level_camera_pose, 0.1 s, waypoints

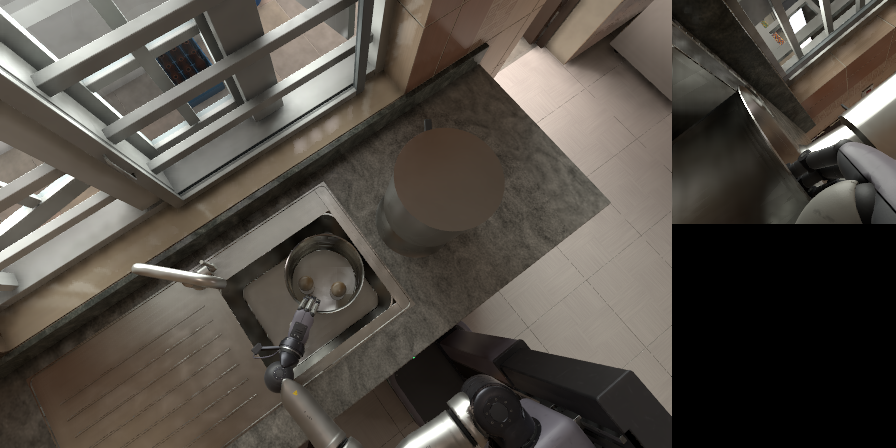R -91 984 4, 17 89 43, 35 -46 82, 39, tips 13 13 105, 18 66 106, 3 65 105, -10 66 102. Camera 989, -1 97 24, 100 1 0
R477746251517589543535454582039t500500500i500500500m500500500r500500500

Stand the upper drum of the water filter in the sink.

R477721249517589543535454582040t500500499
